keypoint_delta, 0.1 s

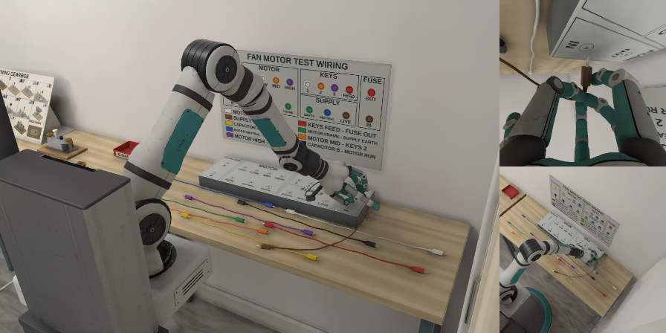R 298 710 1163, 81 57 10, 45 -74 50, 0, tips 0 -5 133, 29 -9 147, 5 4 133, -6 5 134, -111 -36 130. Base. Camera 814, -2 46 89, 100 5 0

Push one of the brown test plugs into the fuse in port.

R497508502502499495507488502t500518483i500501500m488486485r512487484l500500500 B500500500
